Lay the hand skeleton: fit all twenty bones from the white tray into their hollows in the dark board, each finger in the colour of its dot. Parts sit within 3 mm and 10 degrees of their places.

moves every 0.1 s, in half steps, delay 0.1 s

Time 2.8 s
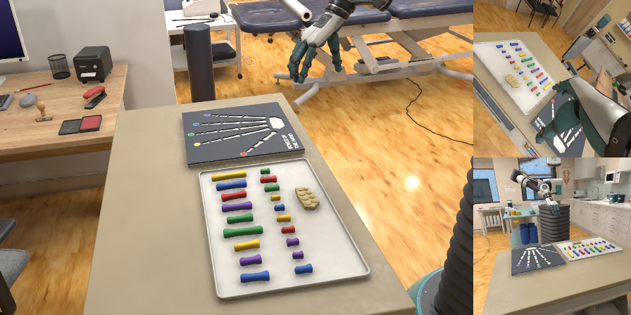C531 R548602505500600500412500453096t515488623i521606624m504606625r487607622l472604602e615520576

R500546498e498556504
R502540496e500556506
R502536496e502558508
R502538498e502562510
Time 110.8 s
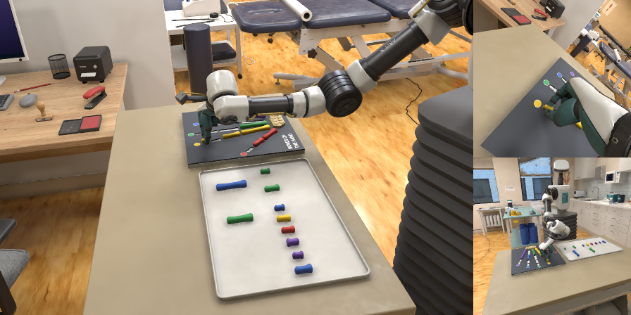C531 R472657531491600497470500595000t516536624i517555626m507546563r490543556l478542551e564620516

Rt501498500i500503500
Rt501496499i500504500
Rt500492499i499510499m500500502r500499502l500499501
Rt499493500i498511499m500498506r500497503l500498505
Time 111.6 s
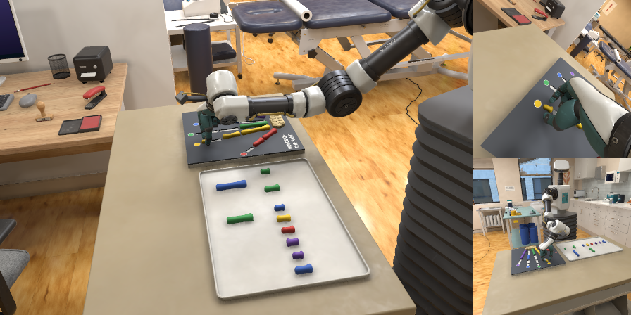C531 R472657531491600497470500595012t516528624i515567625m507544569r490540561l479539556e564619516

R506468490i500499500m500500502r500500502
R512466472500502502500i500499500m499500502r500500502
R521470446498504504500r500500502
R533478419498508508500m500500502r500500502
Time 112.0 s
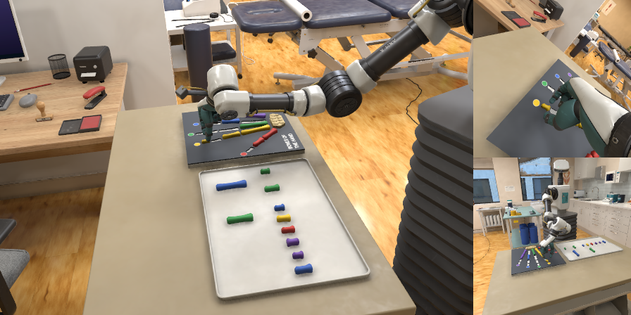C531 R473652528491600497470500595012t515528624i515566625m506544572r490540564l479539559e564619515

R540486397498510510500r500500502
R546494379498512510500
R550496371498514510500
R550498367498514512500
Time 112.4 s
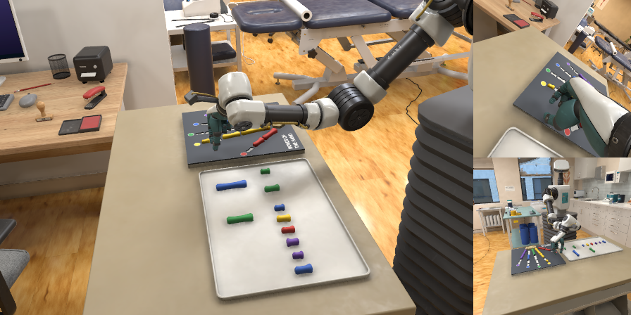C531 R480650508484599497477500597012t515528624i515566625m507544574r490540566l479539559e569624504

R548500373496514512500
R544504383496512510500
R538510405498510508500
R529518429500506506500
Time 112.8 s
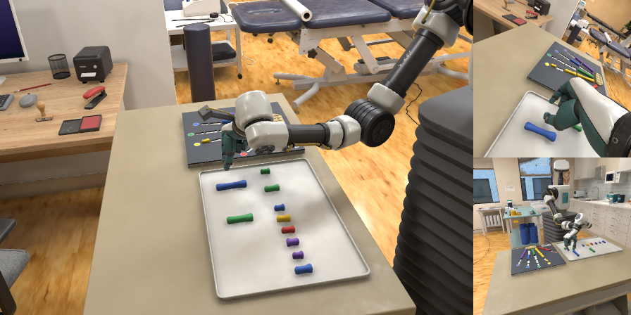C531 R489650485477597497486500599012t515528624i515566625m507544574r490540566l479539559e576627487

R517526458500504504500
R510528480
R504524494
R502520500
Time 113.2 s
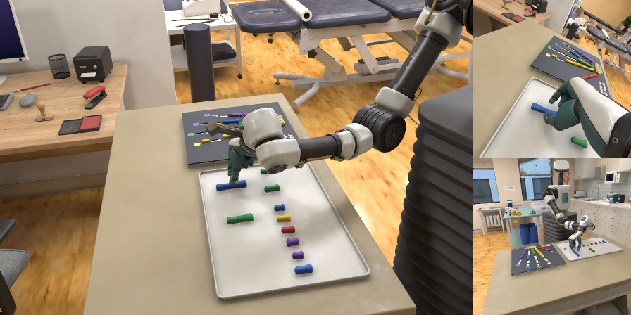C531 R491656477474597498488499599012t515528624i515566625m507544574r490540566l479539559e581627480

R502512500
R502506500
hold
hold
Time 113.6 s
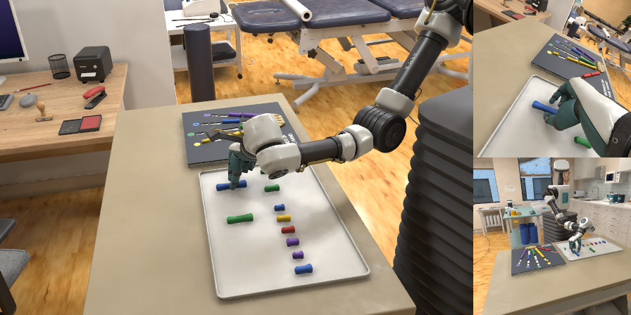C531 R491658477474597497488500599012t515528624i515566625m507544574r490540566l479539559e581627480

hold
R502500500t500504500i500496500
R504502498
R504502498t500504500i500496500
Rt500503500i501495500
R502498500t500503500
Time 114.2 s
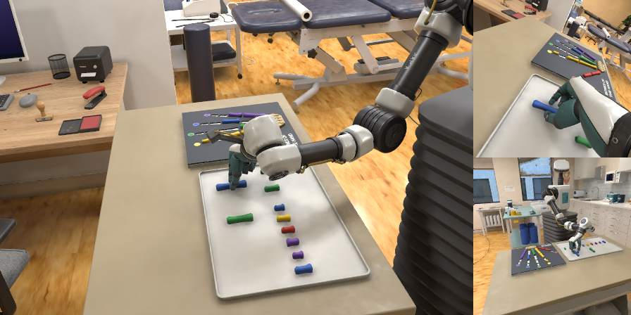C531 R492659477474597497488500599006t515532624i515562625m507544574r490540566l479539559e581628480

Rt500503500i501495500
Rt500504500i500495500
Rt500502499i500498499
Rt501506498i501494497m500499499r500500498l500501499
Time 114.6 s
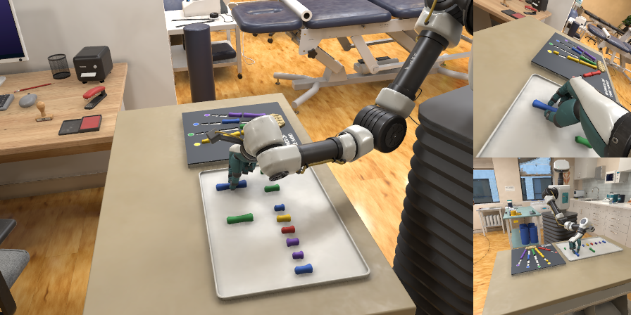C531 R491659477474597497488500599002t515534625i516558626m507544574r490540566l479539559e581628480

R502492500t501510497i502490496m500500497r500500497l501500497
R502484500t501510497l501500497
R502470504498502500500t501511497m500500497r500500497l501500497
R502458514i501490497m500500497r500500497
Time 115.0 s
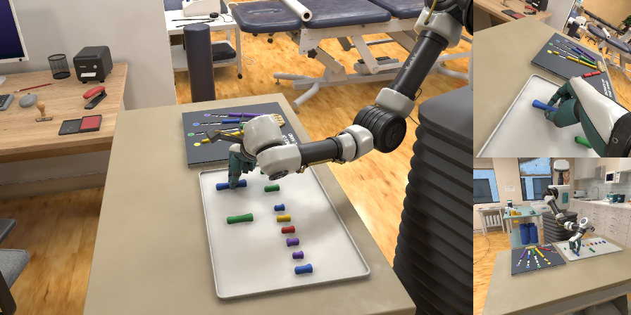C531 R491659477474597497488500599001t515535624i516557625m507544571r490540563l479539557e581628480

R501452538498506500500m500500497l500500498
R503456566498510502500m500500497r500500497l500500498
R504466594496514502500
R506478616496516502500i502490496m500500497r500501497l500501498
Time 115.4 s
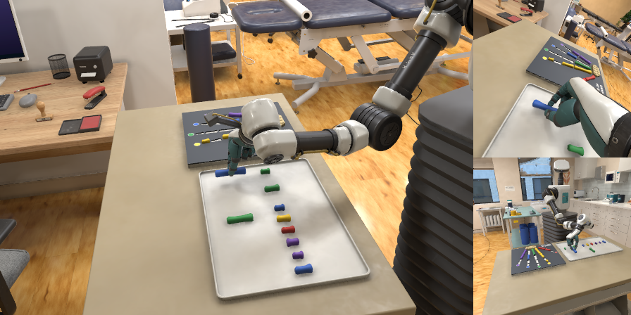C531 R491651484474596497492501600000t515535624i516557625m507544568r491540560l479539554e579628484

R508486628496518504500
R512492634498518506500m500500497r499501498
R516494632498516506500r499501499l500501499
R518494634498514506500
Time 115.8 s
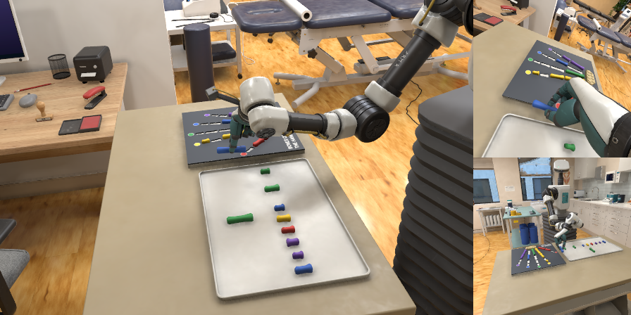C531 R492649507471596497503504600000t515535624i516557625m507544565r490541557l479540552e578631503

R520494632498512506500
R522492632500510506500m500501499r500501499l500501499
R526492632502508506500
R530494631
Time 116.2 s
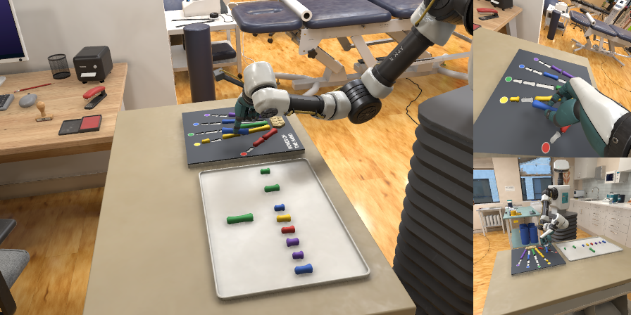C531 R495649533467594498511505599000t515535624i516557625m507545563r490542556l478541551e581630529

R536496619504500500500
R542500599504496496500
R545506569504492490500
R545516537506490486500
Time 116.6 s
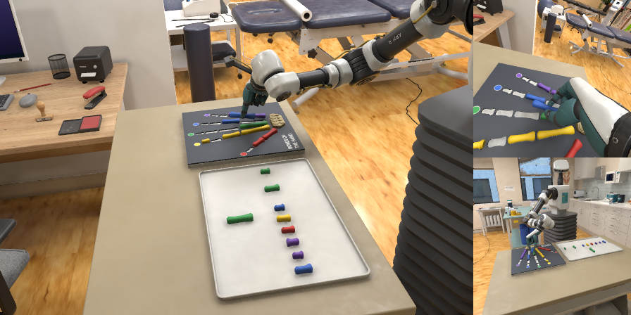C531 R502649556466594501512503599001t515535624i516557625m507545563r490542556l478542551e589615562

R538522513506490484500
R522524502
R508518500
hold
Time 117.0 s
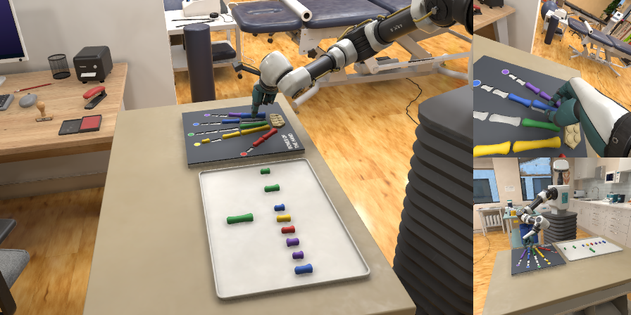C531 R509653561474596502506499600001t515535624i516557625m507545563r490542556l478542551e592605572

hold
hold
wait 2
R500498498
hold
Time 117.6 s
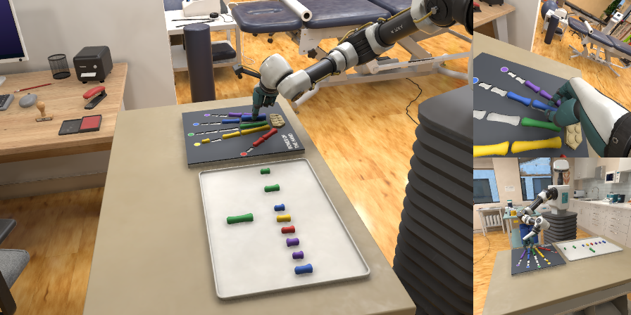C531 R509654562474597502506500600001t515535624i516557625m507545563r490542556l478542551e593607571

R500498498
hold
hold
R502500498500502500500
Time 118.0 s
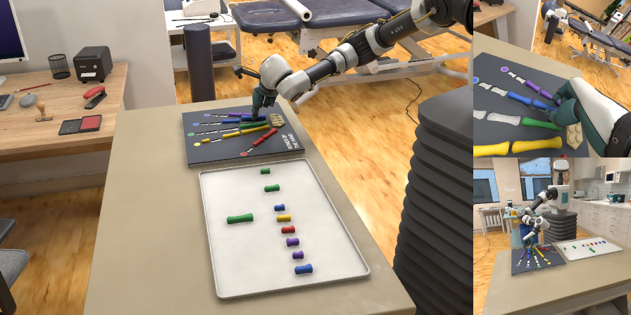C531 R509655562474597502506500600001t515535624i516557625m507545563r490542556l478542551e593607570

R502504498
R500508498500502500500
R500508498
hold
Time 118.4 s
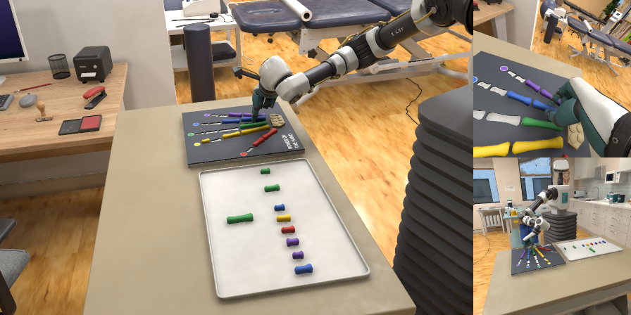C531 R509656562474597502507500600001t515535624i516557625m507545563r490542556l478542551e593609569

hold
R502498500
hold
hold
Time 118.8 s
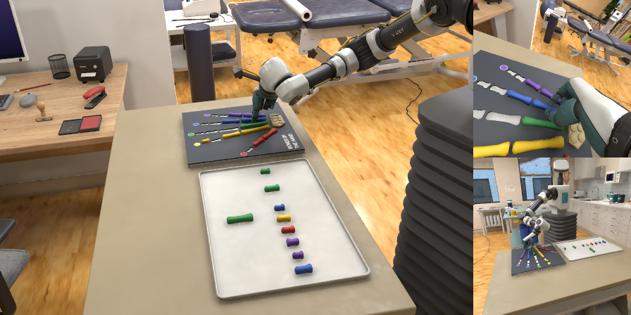C531 R509657562474597502507500600001t515535624i516557625m507545563r490542556l478542551e593611568

R500492498
R500488498t501507497i500494498r500501500
R500488498t501506498i500496499m500500501l500500501
Rr500500501
